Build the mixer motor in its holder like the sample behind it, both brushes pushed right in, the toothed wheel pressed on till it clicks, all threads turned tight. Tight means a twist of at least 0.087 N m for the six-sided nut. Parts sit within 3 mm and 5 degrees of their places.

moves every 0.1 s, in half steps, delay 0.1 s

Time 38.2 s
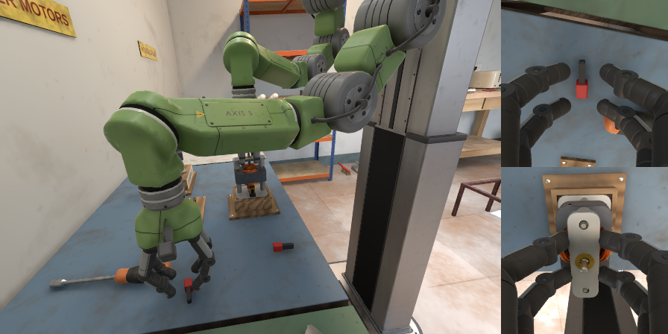C521 R496550395500600500489500599020t518482646i518518646m482518645r482482645e550497451 L467575322500600501403500474025t518520647i518480646m482480647r482520646e538511352

hold
hold
R502500501t500513495i500482493m500483494r500517493
Rt500504498i500494498m500494498r500506498
Rt500499500i500501500m500501500r500499500
Rt500499500i500501500m500501500r500499500
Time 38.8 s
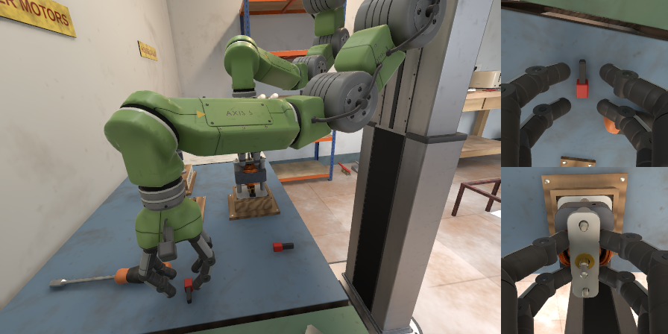C521 R497551395500600499489501599022t518481646i518519646m482519646r482481646e550498451 L467575322500600501403500474025t518520647i518480646m482480647r482520646e538510352

Rt500498500i500502500m500502500r500499500
Rt500498500i500502500m500502500r500498500
Rt500494500i500506500m500506500r500494500
Rt500494500r500493500
Rt500495501i500505501m500505501
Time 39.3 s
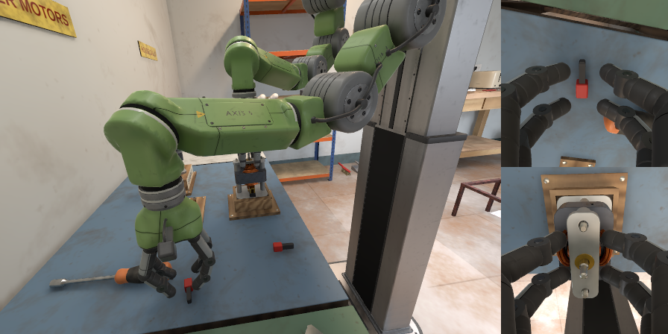C521 R497551395500600499489501599034t518475646i518525646m482525646r482475646e550498451 L467575322500600501403500474025t518520647i518480646m482480647r482520646e538511352

R501496503r500497501
R501486503 L504506500
R503472504i500501500m500501500 L506518497498498499500
R499452515 L506528497
R492434532 L505532498t500498500i500501500m500502500r500499500
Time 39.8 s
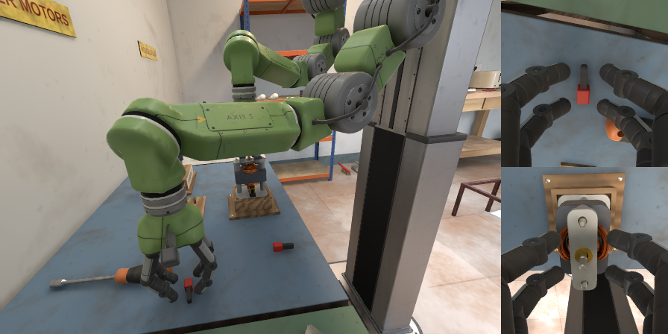C521 R496545396500600499489501599039t518473647i518528647m482527647r482472647e550495451 L468579321501600500404501473025t518520647i518480646m482480647r482520646e538511352

R483446559 L504526500499500502500t500495500i500504500m500506500r500496500
R473474585 L504518502t500495500
R469498601 L501508503t500495500i500504500m500506500r500496500
R470508604 Lt500495500i500504500m500506499r500496500
R469512601e509512523 Lt500495500i500504500m500506500r500496500e498498499
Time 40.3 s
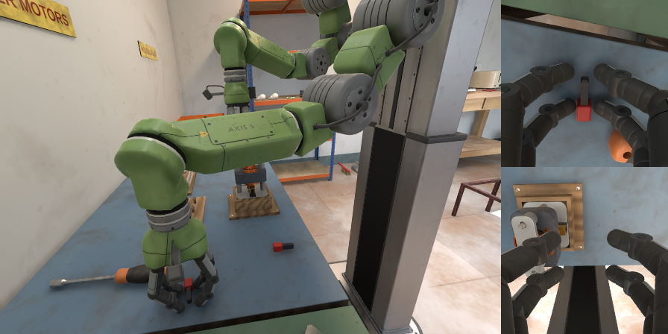C521 R489539418500600499489501599039t518473647i518528647m482528646r482472647e554492459 L468583321500600500404500473013t518513647i518484646m482486647r482516646e538511352

R468514600 Lt500495500i500504500m500505500r500496500
R468514600 Lt500495500i500504500m500500499r500501500
R470514600 Lt500495500i500504500m500500499r500501500
R470512600 Lt500495500i500504501
R469512601 Li500504500
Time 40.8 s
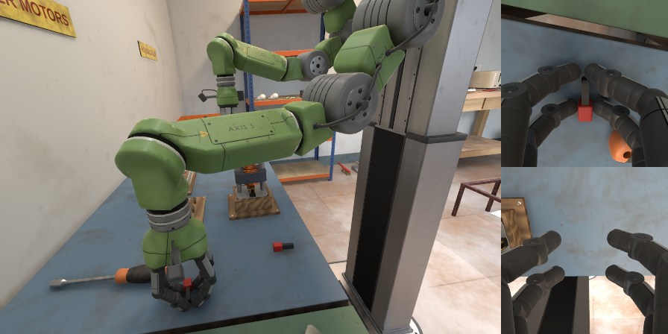C521 R481542445500600499489501599039t518473647i518528647m482528646r482472647e554493463 L468583321500600500404500473000t518506647i518490647m482487647r482515647e538511352

R468512600 Li500505500
R468512600 Lt500497499i500504499m500504499r500496499
R469512597 Lt500490495i500513493m500514494r500486494
R472512592 Lt500484491i500522487m500522489r500477489
R479508570 Lt500483490i500525486m500525487r500474488
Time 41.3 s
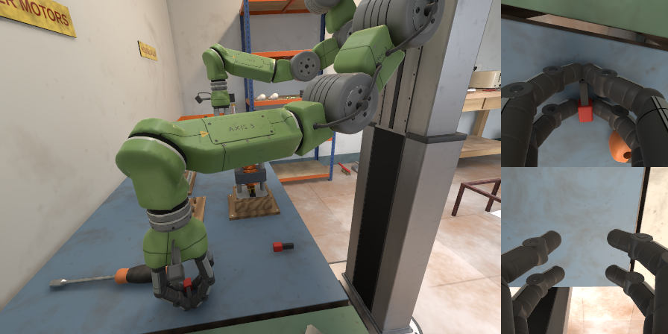C521 R472546471500600498489502599039t518473647i518528647m482528646r482472647e548493467 L468583321500600500404500473000t519503646i518493646m482489646r482514646e538511352

R487504547 Li500524486r500475488
R495502522 Lr500476488
R501500507
R502500501502500501500
R503498499
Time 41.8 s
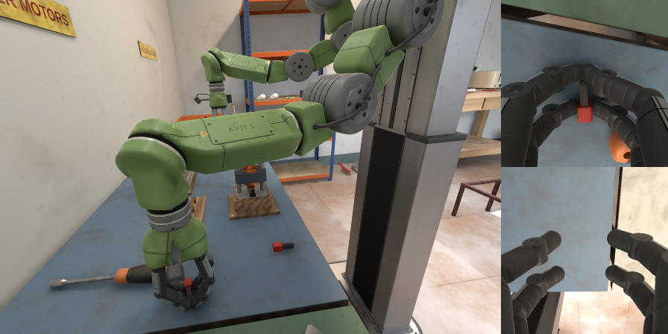C521 R470547478500600499489501599039t518473647i518528647m482528646r482472647e546493468 L468583321500600500404500473000t519503646i518493646m482489646r482513646e538511352

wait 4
L502498501
hold
hold
L510492503
L518488505
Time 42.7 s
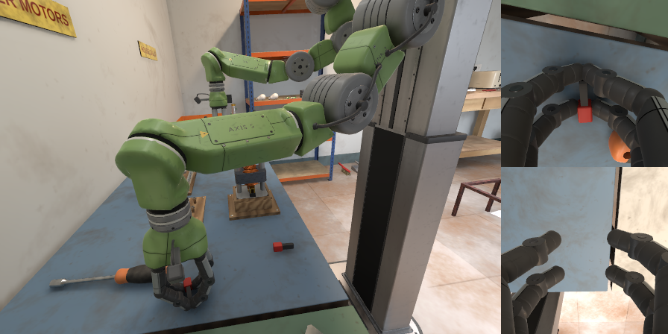C521 R470547477500600500489500599039t518473647i518528647m482528646r482472647e546493468 L468583321500600500404500473000t519503646i518493646m482489646r482513646e539512352

L528492508
L535498511
L529504509
L518506505i500523487
L506504501t500492494i500515491m500517492r500483492
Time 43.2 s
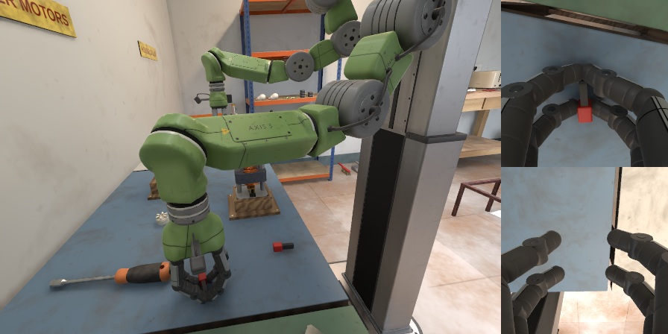C521 R470546477500600500489500599039t518473647i518528647m482528646r482472647e546493468 L475583323500600500404500473000t519503646i518493646m482489646r482513646e545514354

L502502501t500506499i500499498m500502498r500497498
Lt500516501i500488501m500492501r500506501
Lt500515501i500486502m500491501r500508501
Lm500491501r500508501
Lm500496500r500504500
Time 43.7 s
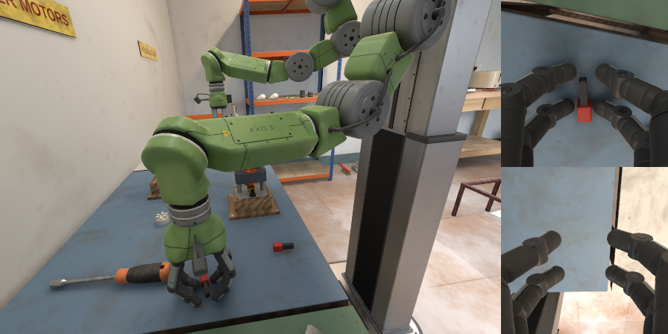C521 R470547477500600500489500599039t518473647i518528647m482528646r482472647e546493468 L475583323500600500404500473022t519519646i518482647m482480647r482520646e545514354

Lr500501500
L502498501
L499492506
L496486516
L492484532
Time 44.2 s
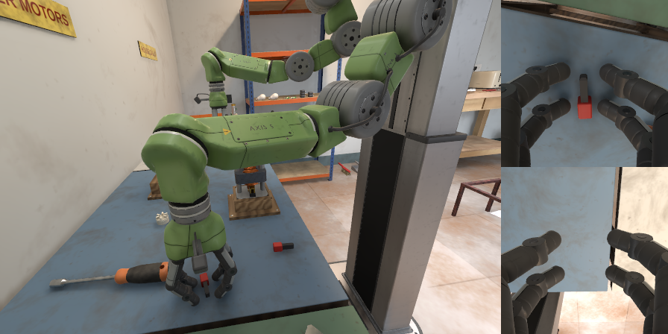C521 R470547477500600500489500599039t518473647i518528647m482528646r482472647e546493468 L474582325500600500404500473025t519520646i518480647m482479646r482521646e545514355

L491484543
L491488538
L494494529
L497496514
hold
